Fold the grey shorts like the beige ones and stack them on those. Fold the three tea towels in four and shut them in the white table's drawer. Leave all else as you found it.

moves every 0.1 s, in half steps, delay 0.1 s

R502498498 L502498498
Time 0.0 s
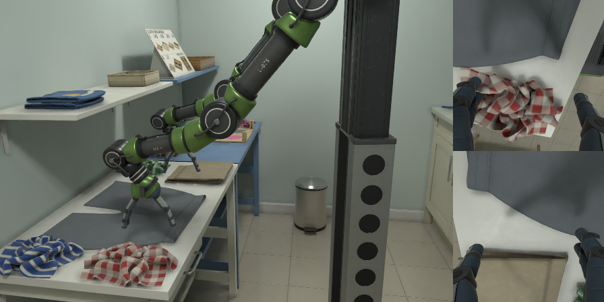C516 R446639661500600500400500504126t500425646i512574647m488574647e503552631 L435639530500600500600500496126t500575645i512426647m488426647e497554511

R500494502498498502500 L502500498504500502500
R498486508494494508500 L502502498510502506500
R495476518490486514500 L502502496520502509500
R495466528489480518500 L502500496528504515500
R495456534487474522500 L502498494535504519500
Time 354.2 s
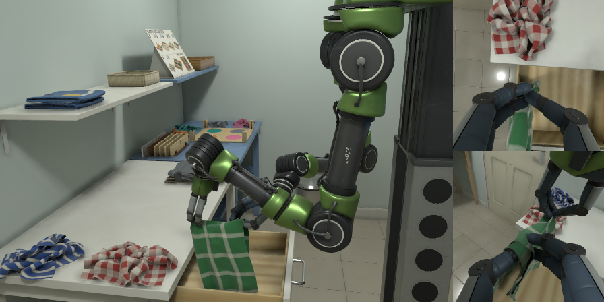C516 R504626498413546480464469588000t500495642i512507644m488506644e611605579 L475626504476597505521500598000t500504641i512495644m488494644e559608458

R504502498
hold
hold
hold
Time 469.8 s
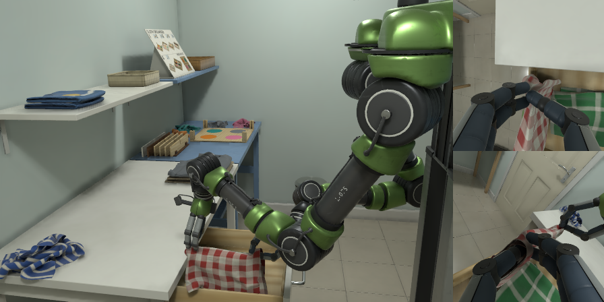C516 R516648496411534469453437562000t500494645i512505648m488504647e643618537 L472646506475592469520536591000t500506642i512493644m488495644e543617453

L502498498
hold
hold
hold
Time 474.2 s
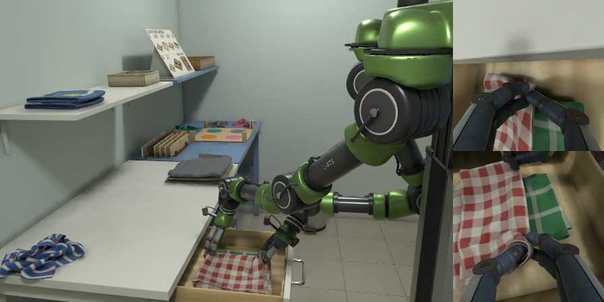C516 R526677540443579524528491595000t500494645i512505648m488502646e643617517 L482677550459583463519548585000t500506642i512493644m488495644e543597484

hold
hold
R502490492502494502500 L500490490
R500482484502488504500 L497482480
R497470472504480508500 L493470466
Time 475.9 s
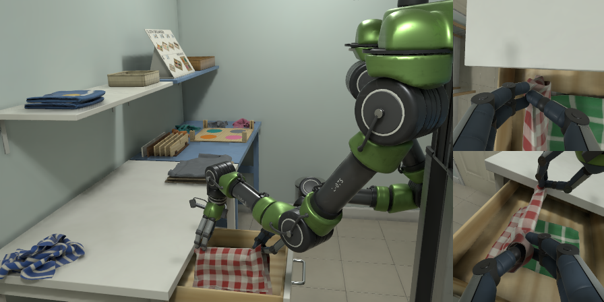C516 R521657520419559499476470592000t500494645i512504647m488504647e647616523 L476657524466586462520546587000t500506642i512493644m488495644e545613463

R493472466515468520500 L491468450502498496500
R493472466515468520500 L491470450504498496500
R493472466515468520500 L491468450504498496500
R491472466517468522500 L491470450504498494500
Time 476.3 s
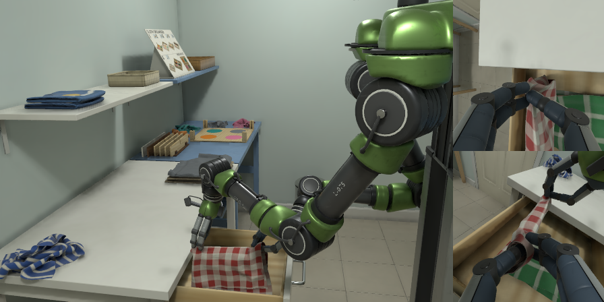C516 R520653514414550487463458583000t500494645i512504647m488504647e646616525 L474651516468588464520544588000t500506642i512493644m488495644e545615458

R491474466517468522500 L488472448504496494500
R491476464517468524500 L488472448506496494500
R491478464517470524500 L489476450506498494500
R491482468515476520500 L491480456506498494500
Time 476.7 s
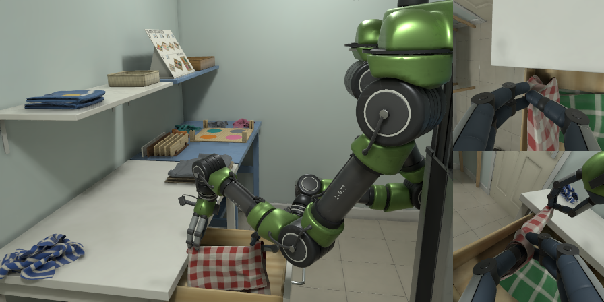C516 R518648508412540475455446571000t500495645i512504647m488504647e645617527 L472647508472590466520540589000t500506642i512493644m488495644e544617454

R493486474512482516500 L495484464
R498490484
L500494490
R502496498500498502500
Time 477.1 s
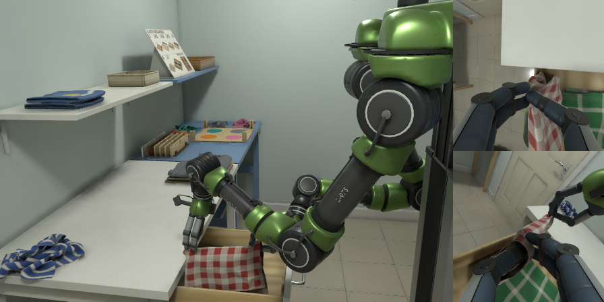C516 R517646504411535469454438563000t500495645i512504647m488504647e644618529 L471645503474591468520538590000t500506642i512493644m488495644e543617452

hold
hold
hold
hold
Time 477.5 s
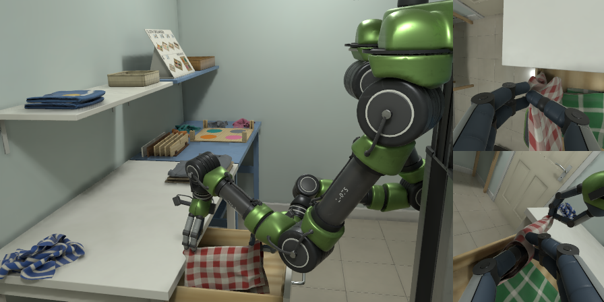C516 R517646504411534468454437563000t500495645i512504647m488504647e644618528 L471645503474591467520538590000t500506642i512493644m488495644e543617452

hold
hold
hold
hold
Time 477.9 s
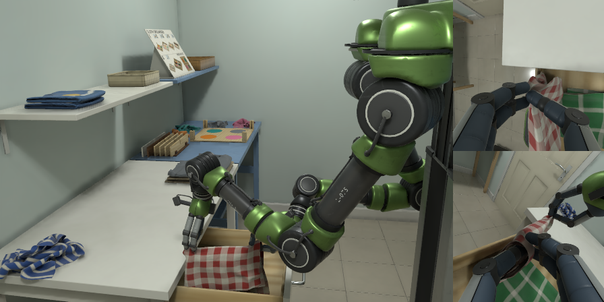C516 R517646504411534468454437563000t500495645i512504647m488504647e644618528 L471645503474591467520538590000t500506642i512493644m488495644e543617452

hold
hold
hold
hold
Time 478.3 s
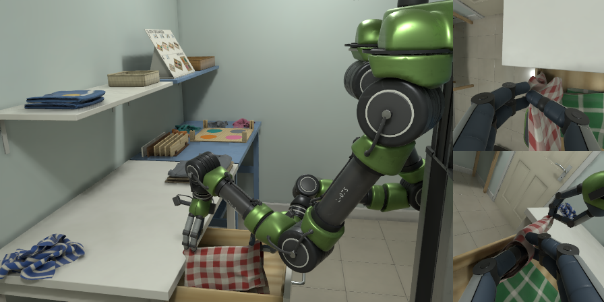C516 R517646504411534468454437563000t500495645i512504647m488504647e644618528 L471645503474591467520538590000t500506642i512493644m488495644e543617452

R502504502500504496500 L502504504
R504510506498508492500 L504510514
R506518512494512488500 L509518526498500500500
R509526518492516484500 L511526534496500502500
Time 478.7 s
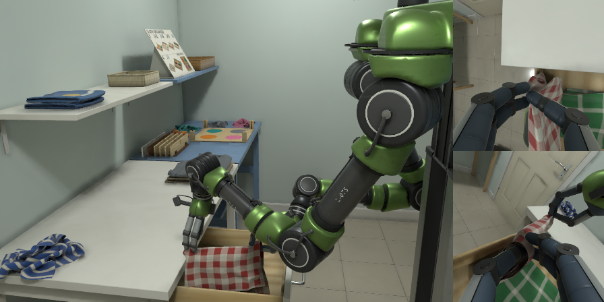C516 R517647505412536471454439564000t500495645i512504647m488504647e644618528 L471646504474591467520538590000t500506642i512493644m488495644e543617453

R511530522489522480500 L511530540
R511530524489524478500 L513532542496502504500
R511530524487526478500 L511530544496502504500
R511528526487528480500 L513528544496502506500
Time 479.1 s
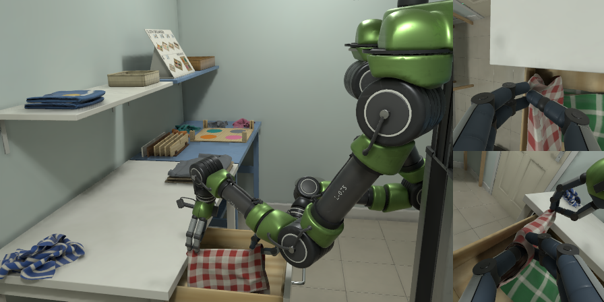C516 R518652509413545479456449573000t500495645i512504647m488504647e645617527 L473651511473590465520541589000t500506642i512493644m488495644e544616456

R511528526485530480500 L511528544498502506500
R511526526485530480500 L513528544498502506500
R509528526485528480500 L513530544496504506500
R509528526485528480500 L513530542
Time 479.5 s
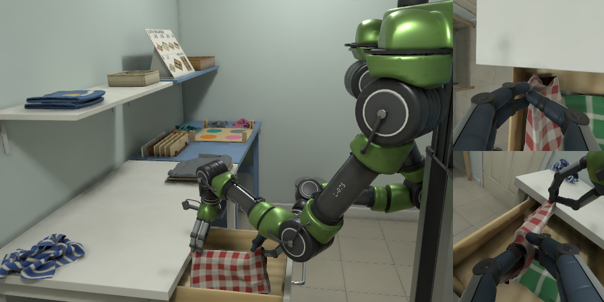C516 R520657514416553489464460584000t500495645i512504647m488503647e646617526 L475656519470588463519543588000t500506642i512493644m488495644e545614460

R509528526485530482500 L511530542498502506500
R509528526488532484500 L511530542498502506500
R509528526488532484500 L511530542
R509528526488534484500 L511528544498504504500
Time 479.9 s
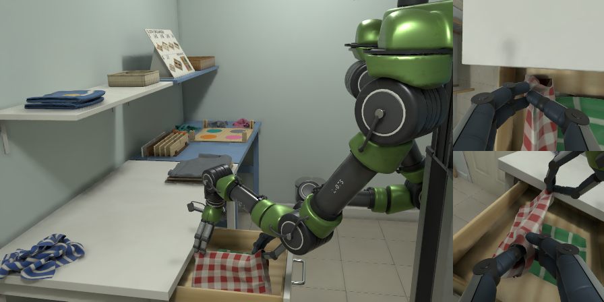C516 R521662519421561499476471592000t500495645i512504647m488503646e646616525 L476661526467586462519546587000t500506642i512493644m488495644e545612465

R509528526486534484500 L511528542498502504500
R507528526486534484500 L511530542498502506500
R507528526486532484500 L511530542500502506500
R507528524488530484500 L511532542500504506500
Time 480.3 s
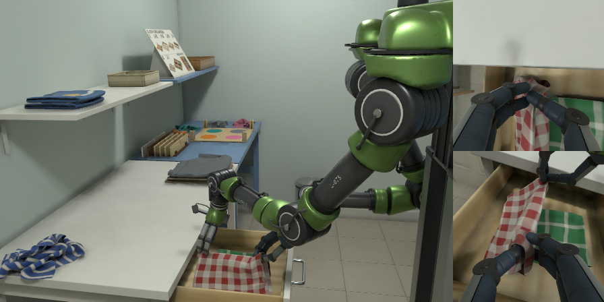C516 R522668524428569508492480598000t500495645i512504647m488503646e646617524 L478667533464585461519548586000t500506642i512493644m488495644e545609470

R507530524490530486500 L511532542
R507532524490528488500 L511534540502502504500
R507532524490528490500 L511532540502502504500
R507532522490526492500 L511532536502502504500
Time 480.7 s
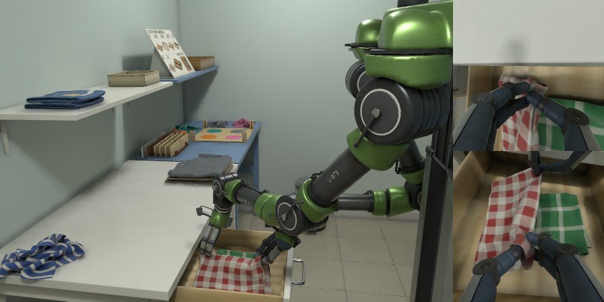C516 R523673529436575515508487599000t500494645i512504647m488502646e644617523 L480672541461584461519548586000t500506642i512493644m488495644e544605476

R505528518492522492500 L509528532502502504500
R504522514494516494500 L509522524
R502512508496510496500 L504512514
hold
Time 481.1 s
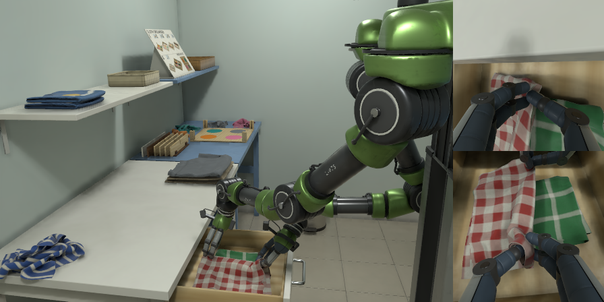C516 R524678532441578519519491598000t500494645i512504647m488502646e643618522 L481677546459583462519548586000t500506642i512493644m488495644e543601480

hold
R502500498
hold
hold
R504500504 L502502500
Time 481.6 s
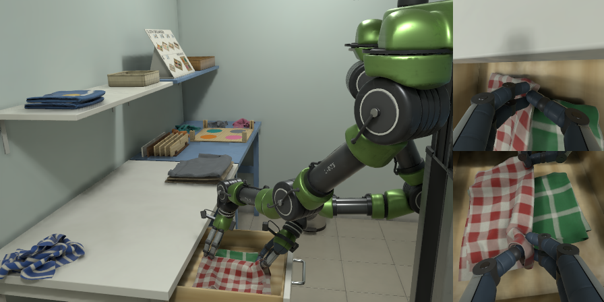C516 R524679532442579519521492598000t500494645i512504647m488502646e643618522 L481678547459583462519548586000t500506642i512493644m488495644e543600480

R504502510 L502504504
R504504512 L502504506
R504504512t500526484 L502504506
R504500506t500518489i500484491m500488493
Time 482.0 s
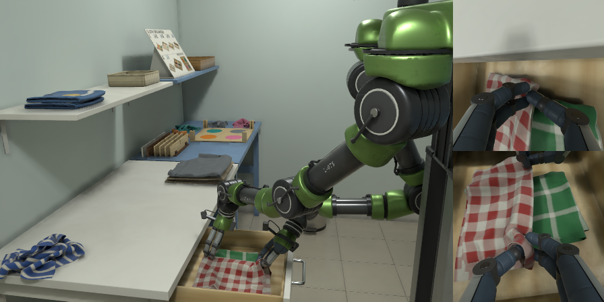C516 R524679534442579519521492598000t500494645i512504647m488502646e643618520 L481679548459583462519548586000t500506642i512493644m488495644e543599482

R506498500t500507496i500495496m500497498
R508492494t500489500i500511499m500513500
R514488490t500496501i500504500m500506501
R520482485500500496500t500487501i500512500m500513500
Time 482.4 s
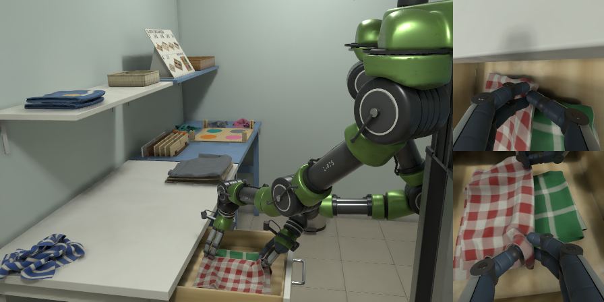C516 R525679534442579519521492598004t500489645i512510646m488510646e644617520 L481679548459583462519548586000t500506642i512493644m488495644e542598482

R523478481498502492500t500495500i500505500m500506500
R525472477498502488500t500491500i500509500m500509500
R525470475496502488500
R525466475498500488500 Lt500490495i500509496m500507496
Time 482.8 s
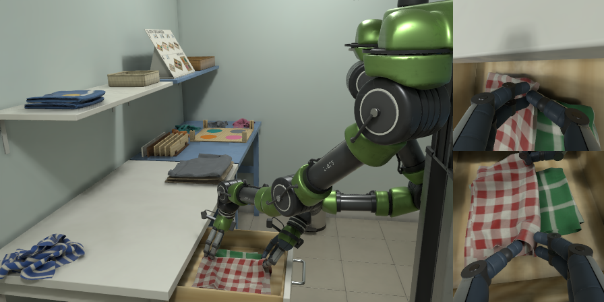C516 R529675531446582518521492597021t500480646i512518647m488519646e647616522 L481679548459583462519548586000t500506642i512493644m488495644e542598482

R523460479498500490500 L502494498t500501501i500499500m500497501
R518456485 L502488500t500515504i500487502m500485503
R512454492500498500500 L504478500t500512504i500490502m500489503
R504458496502494508500 L506458500508502500500t500516503i500487502m500486502
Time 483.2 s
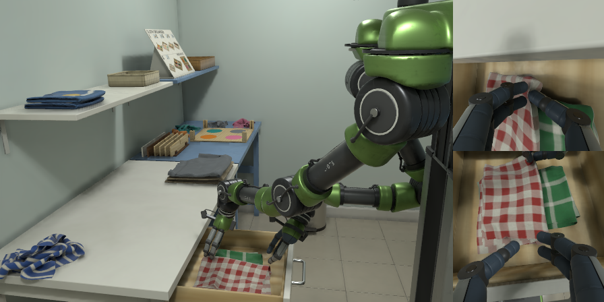C516 R532668528450585517520492598024t500479646i512520647m488520647e650614524 L481677548459583462519548586013t500515645i512485646m488486646e543599482

R500462500504488514500 L506436494516502500500t500508501
R496468502505484522500 L501410482526502497500m500495500
R494472504507480526500 L493390468532500495500
R494476506507478528500 L481382453538500491500
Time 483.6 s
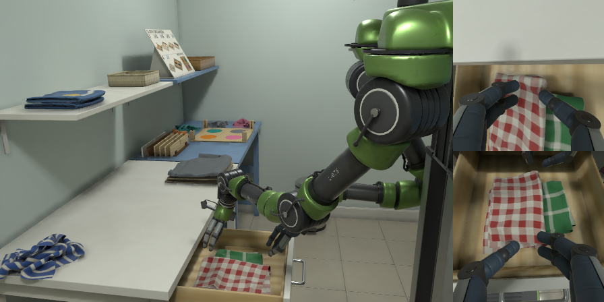C516 R532662529440578515513492599024t500479646i512520647m488520647e652612519 L482664547460588474520536591028t500523646i512478647m488478647e546609472

R494478506507478528500 L470386443538500491500
R496486506505484522500 L464404437536500491500
R498492502502490512500 L466428443532500493500
L477456459
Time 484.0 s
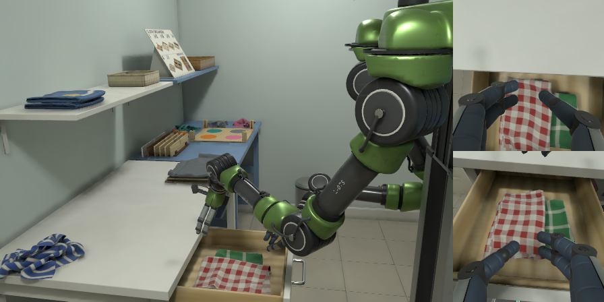C516 R531659530429569510504490599024t500479646i512520647m488520647e651611511 L476648538465593494522515596028t500523646i512478647m488478647e546615460

L487478478510500498500
hold
hold
hold
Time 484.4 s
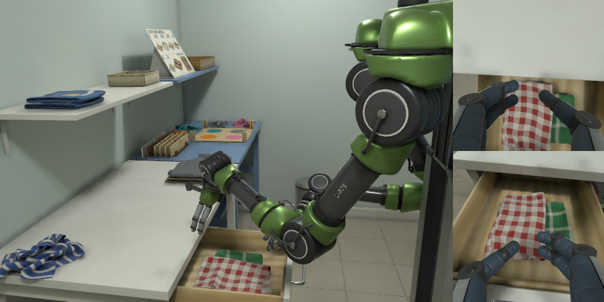C516 R530659530428569510503490599024t500479646i512520647m488520647e651611511 L475645535466594498522510597028t500523646i512478647m488478647e545616458

hold
R496492498500502502500t500492500i500508500m500508500 L492488492504496504500t500502500i500498500m500498500
R488484498498504504500 L480474487508494508500
R478472497496506508500 L463456477514490514500
R468464497496508510500 L451444471521488517500
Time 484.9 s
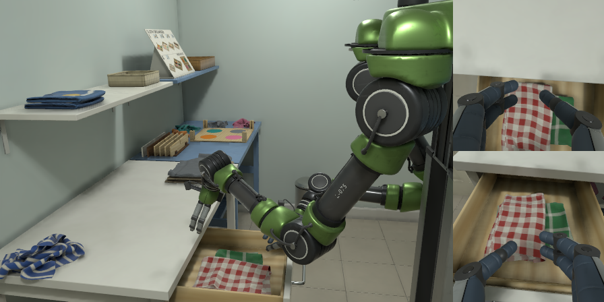C516 R529658530428568510505490599037t500472646i512526647m488526647e651611512 L473643534464593499520508598031t500525646i512476647m488477647e545616457

R464458497496510512500 L443436466523484519500
R462456497496510512500 L439432464525484519500t500501500i500499500m500499500
R460454497496510512500 L439430466523484519500
R454450497496510512500 L441432468523484519500
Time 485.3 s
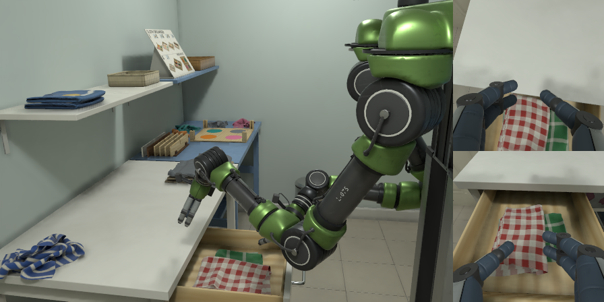C516 R523651530424564513511493599040t500471646i512528647m488528647e650613517 L462632529454588508511497599033t500526646i512476647m488476647e544617453

R444444498496510514500 L441434470521484519500
R436440500496510514500 L443436472519482519500
R430436502496510514500 L443436472517482520500
R430436502496508514500 L445438474517484520500
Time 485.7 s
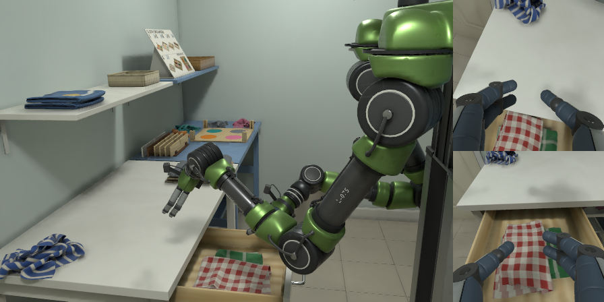C516 R513642530420559516517497598040t500471646i512528647m488528647e644618523 L452621524443581513502486599034t500526646i512475647m488476647e543617451

R440444502496508512500 L453446477514486516500
R454456501498506510500 L463458483512488514500
R474472499498504506500 L480474489
R488486498
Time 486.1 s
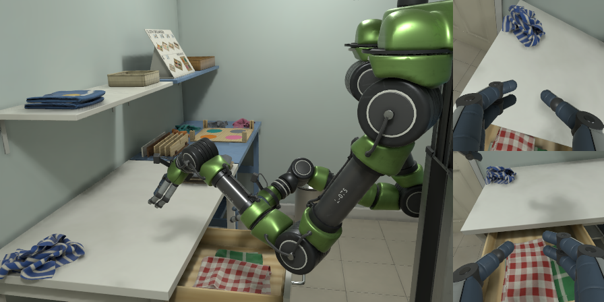C516 R503633530418554518521500598040t500471646i512528647m488528647e636621526 L444613521435575514496478597034t500526646i512475647m488476647e541617450

hold
hold
hold
hold
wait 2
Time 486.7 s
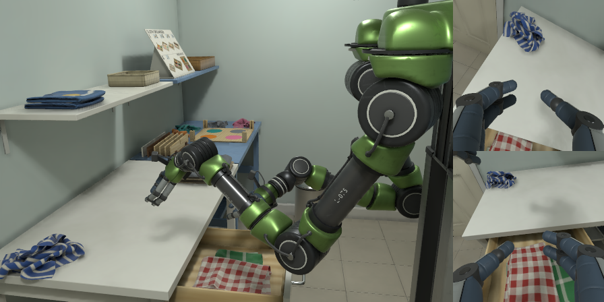C516 R502632530417553519522500598040t500471646i512528647m488528647e635622526 L443612520434574514495477597034t500526646i512475647m488476647e541617450

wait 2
B502501500
B510504500
B521508500
L496502498 B532512500
B541516501
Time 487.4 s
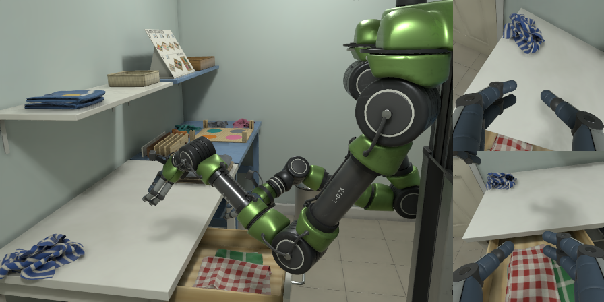C516 R497631530417552518522500598040t500471646i512528647m488528647e627622525 L438611520434574514495477597034t500526646i512475647m488476647e533617449

B548519501
B553521500
B557522500
B559522501
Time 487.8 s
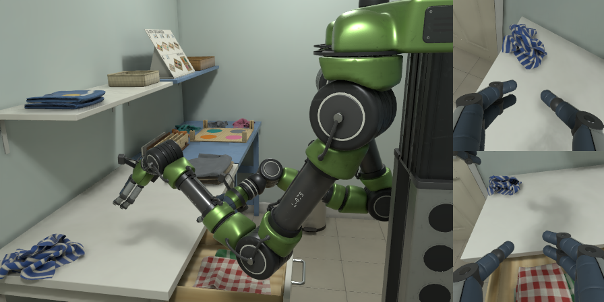C516 R473632525417553518522500598040t500471646i512528647m488528647e603622521 L415612516434574514495477597034t500526646i512475647m488476647e509617445

B558522501
B555521500
B551520500
B544517501
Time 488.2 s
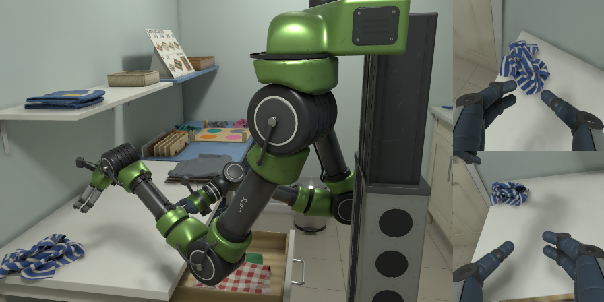C516 R446632521417553518522500598040t500471646i512528647m488528647e578622517 L388612511434574514495477597034t500526646i512475647m488476647e484617440

B536514501
B526510500
B515506500
hold
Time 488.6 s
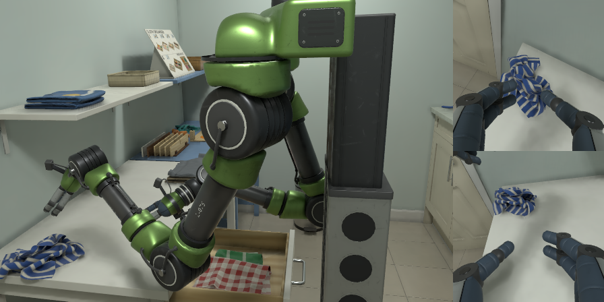C516 R431632518417553518522500598040t500471646i512528647m488528647e565621514 L373612508434574514495477597034t500526646i512475647m488476647e471617438

hold
hold
hold
hold
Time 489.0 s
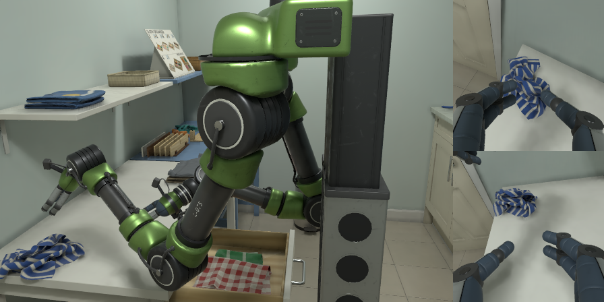C516 R432631518417553518521500598040t500471646i512528647m488528647e565622514 L374611508434574514495477597034t500526646i512475647m488476647e471617438

hold
hold
hold
hold
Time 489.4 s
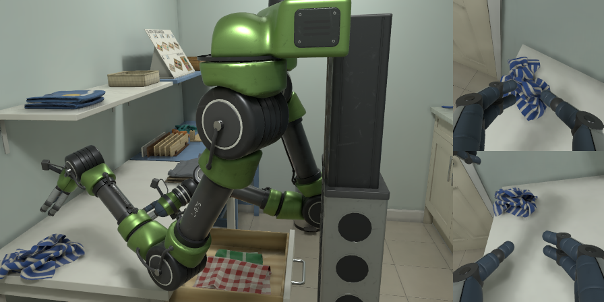C516 R431632518417553518521500598040t500471646i512528647m488528647e565622514 L373612508434574514495477597034t500526646i512475647m488476647e471617438

hold
hold
L498506496502496494500t500498500i500502500m500502500
L498514492504492488500
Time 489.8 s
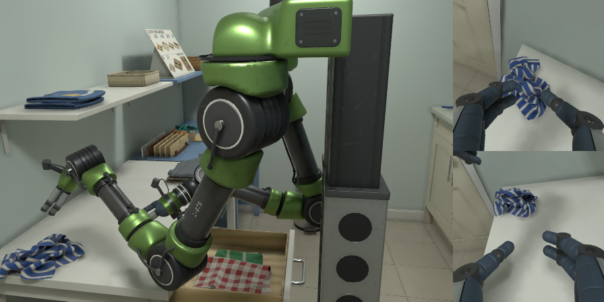C516 R431632518417553518521500598040t500471646i512528647m488528647e565622514 L373612508434574514495477597034t500526646i512475647m488476647e471617438

L494524488505486480500
L492534486505480474500
L490538484507478470500
L490540484507476468500
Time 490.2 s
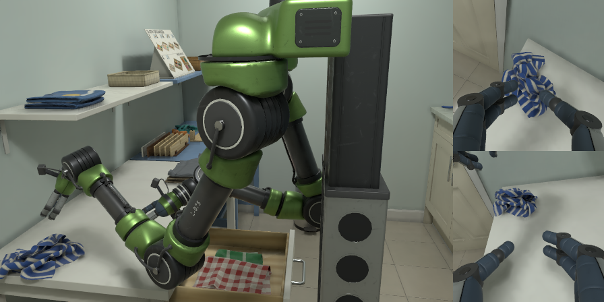C516 R431632518417553518521500598040t500471646i512528647m488528647e565622514 L372617506443581511483476596030t500524646i512477647m488477647e468615439

L489540482507476466500
L489542482507476466500
L487540482507476468500
L487542482507476468500
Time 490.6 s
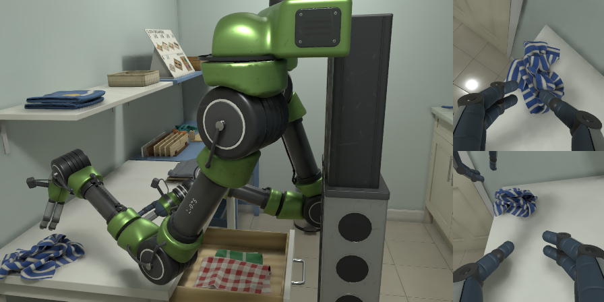C516 R431632518417553518521500598040t500471646i512528647m488528647e565622514 L370624504459591508465477591030t500524646i512477647m488477647e464613440

L488544484505474468500
L488546488501474468500
L488548492499474468500
L486548494497472470500
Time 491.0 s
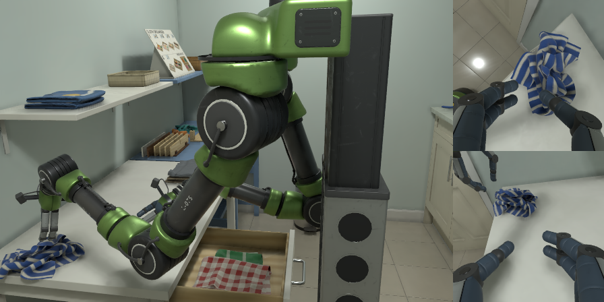C516 R431632518417553518521500598040t500471646i512528647m488528647e565622514 L368632501476597505448483584030t500524646i512477647m488477647e459609441

L488548494497472470500
L488546492497474470500
L490540492499478474500
L492532494499482480500
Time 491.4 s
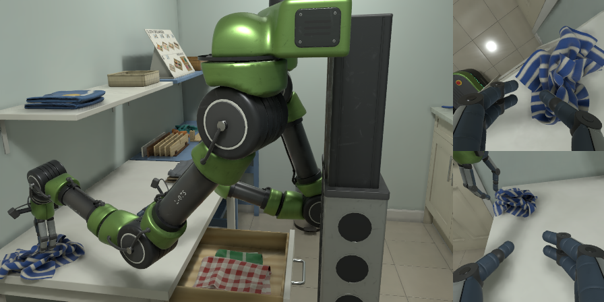C516 R431632518417553518521500598040t500471646i512528647m488528647e565622514 L366641500493600501434495575030t500524646i512477647m488477647e453604443

hold
L500506498
hold
hold
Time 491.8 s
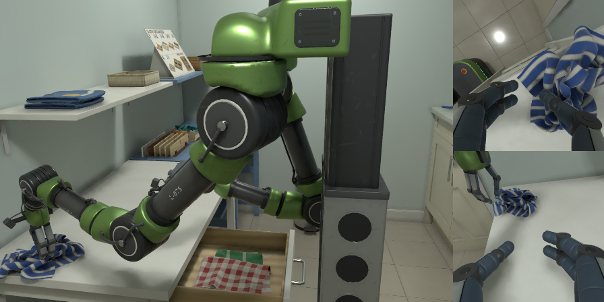C516 R431632518417553518521500598040t500471646i512528647m488528647e565622514 L365644500500600500429500570030t500524646i512477647m488477647e451602444

hold
L498492502500498500500t500499500i500501500
L492484506
L488472512500496500500
